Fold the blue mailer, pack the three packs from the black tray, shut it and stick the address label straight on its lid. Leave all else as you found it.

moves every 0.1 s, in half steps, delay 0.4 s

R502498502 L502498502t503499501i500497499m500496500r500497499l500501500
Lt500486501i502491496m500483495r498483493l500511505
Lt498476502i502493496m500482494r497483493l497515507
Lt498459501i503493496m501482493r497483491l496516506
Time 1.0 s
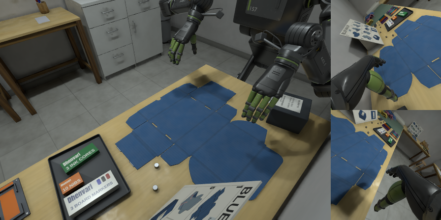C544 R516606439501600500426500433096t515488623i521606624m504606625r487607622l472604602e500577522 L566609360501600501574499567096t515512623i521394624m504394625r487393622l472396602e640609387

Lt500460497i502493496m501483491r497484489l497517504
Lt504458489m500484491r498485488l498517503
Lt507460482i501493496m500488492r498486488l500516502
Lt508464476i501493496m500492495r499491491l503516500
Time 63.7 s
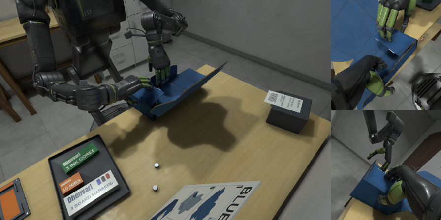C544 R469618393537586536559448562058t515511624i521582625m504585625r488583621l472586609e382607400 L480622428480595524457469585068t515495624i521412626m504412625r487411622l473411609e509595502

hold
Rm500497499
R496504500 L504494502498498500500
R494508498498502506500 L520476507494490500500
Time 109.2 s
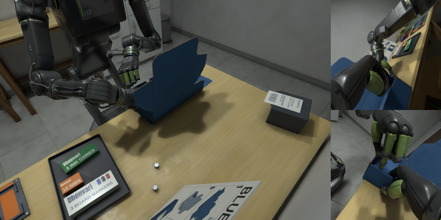C544 R466631385510599511571486569007t515540623i517561624m504561623r488561621l472562609e383602394 L459618396518583447515551585000t522456581i518456623m506456574r490459566l477461560e474619509

L500518506i503513494
R504500502t504534482l499500500 L500522506i502511495
L500528506
L500534504i502509496
R502502502 L500538504i502509496
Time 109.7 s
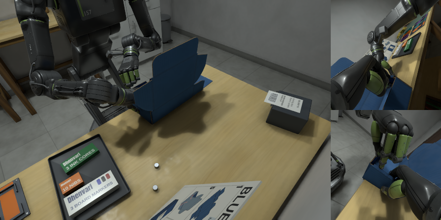C544 R467631385509599510571486569007t516540623i520561624m504561623r488561621l473562609e384601394 L459618396518583447515551585000t522457581i518457623m506456574r490459566l477461560e474619509

L500544502i502508496
hold
hold
Rt501512496i500495497m500508500r500508500l500509500 Li502509496
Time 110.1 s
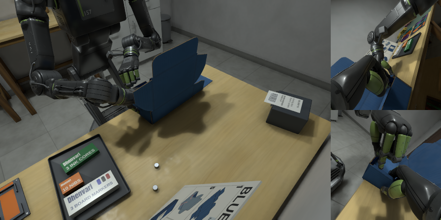C544 R467631385509599510571486569007t516539624i520560624m504561623r488561621l472562609e384601394 L459618397518582445515553584000t521457581i518455623m506456574r490459566l477461560e474619510

Rt499500500i499508499m501509498r501510500l500516501 Li502508496
Rt500501500i498508499r503509498l500516500
R504502502i497508499m501509499r502511499l501512500 Li501510495
Rt501502500i499509499m500512501r500512500l501507499 Li500512495
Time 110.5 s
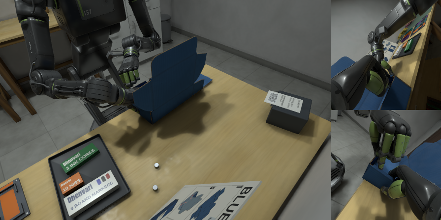C544 R467631385510599510571486569007t516539624i520560624m504561623r488561621l472562609e384602394 L459618397518581445515553583000t521457581i518455624m506456574r490459566l477461560e473619510

Ri501511500m500511501 Li499510496
Ri502512500 Li502510496
Rr499502500 Li501511495
hold
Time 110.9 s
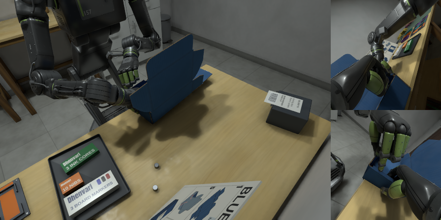C544 R466631385510599510571486569020t515537624i518570622m505574622r490576620l473581609e383602394 L458618397518581444515554583000t522456581i517451625m506456574r490459566l477461560e473619511

Ri500501500 Li502511496
Li501509497
Li502510496
Li502513495
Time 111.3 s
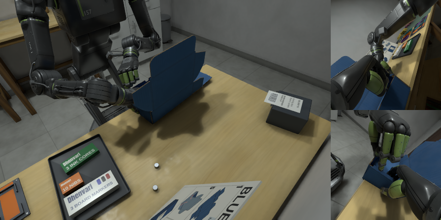C544 R467631386510599510571486569030t515536625i520582622m505581622r489581620l473583609e384602394 L458618397518581444515554583000t522456581i517451625m506456574r490459566l477461560e473619511

Rt500502500i501496502m499496503r499497501l500497500
Ri502492502m498492503r498491502l499484501 Li503514494
Rt500504499i503492502m498492503r497490502l498484501 L506540500
Rt500508498i502492502m499491502r498489501l499486500
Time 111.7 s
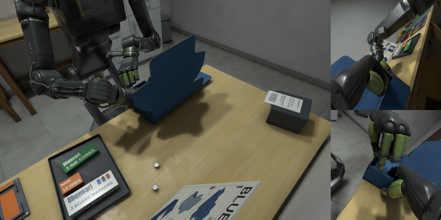C544 R467631386510599510571486569031t515536625i520582622m505581622r489581620l473583609e384602394 L458618397517581445515553583000t522456581i517450625m506456574r490459566l477461560e473619511

Rt501512495i501492501m500489500r500488499l501489499
Rt501512495i500492501m500488499r501488498 Li503513494
Rt501512495i499491500m501487497r502488498
Rt501515494i499491500m501488497r502488498l501495500 Li503513494
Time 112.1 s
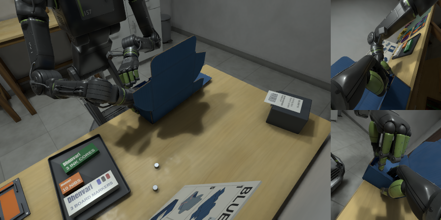C544 R467631386510599510571486569022t515537625i523574625m503573626r486571622l471567610e384602394 L458618397518581445515554583000t522456581i517452625m506456574r490459566l477461560e474619511

Rt501518493i499489499m501488497r502488498l502493499 Li503514494
Rt501522492i499488498m500487496r501487496l502492499
Rt501525490i499487496l502492498
Rt501528489i498487496 Li503513494
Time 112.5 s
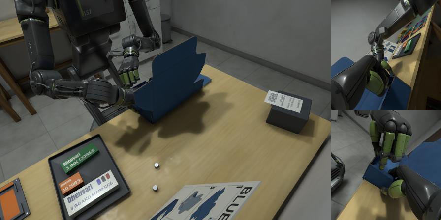C544 R467631386510599510571486569009t515538624i522563626m504561625r487561621l472561609e384602394 L458618397518581445515554583000t522456581i517452624m506456574r490459566l477461560e473619511

Rt501531488l502497498
Rt500516495i499495498m501499499r501499500l501500500
R502502498500502500500t502520493i500490496m501494498r501497499
R502502500498502502500t505535483i499481492m501490495r502495498 L506538500i503515494
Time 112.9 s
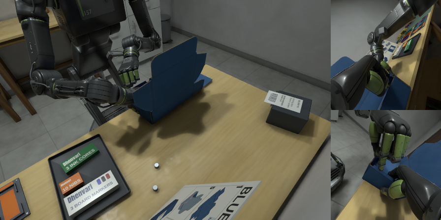C544 R467631386510599510571486569007t515536625i522558626m503558625r486557622l472557609e384602394 L458618397518581445515553583000t522456581i517452625m506456574r490459566l477461560e473619511

R502500500498500502500t506543475i499475488m501486493r502492497l501497499 L504536500i503514494
R502500500498500502500 L504534500i503515494
R504500502498502502500m502486493r501493497 L502528500i503513494
R504500502496502504500 L502520502
